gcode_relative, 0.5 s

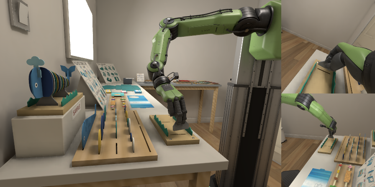R 387 -433 68, 10 29 -95, 91 36 20, 0, tips 15 42 124, 21 56 125, 4 56 125, -10 40 66. Base. Camera 904 -457 250, -96 -22 -18, -23 97 3

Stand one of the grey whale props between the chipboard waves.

G91 G1 X-2.0 Y0.3 Z-1.2 A-0.2 B0.5 C0.0 S0.0
